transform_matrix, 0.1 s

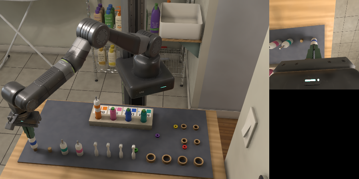R 390 -639 106, 0 0 -100, -43 -90 0, 4. Base. Camera 1273 -495 1026, -72 25 -65, 33 94 0
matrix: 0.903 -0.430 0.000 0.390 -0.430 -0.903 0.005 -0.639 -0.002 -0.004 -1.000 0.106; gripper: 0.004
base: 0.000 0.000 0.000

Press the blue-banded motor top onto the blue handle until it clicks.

matrix: 0.903 -0.430 0.001 0.390 -0.430 -0.903 0.004 -0.618 -0.001 -0.004 -1.000 0.150; gripper: 0.000
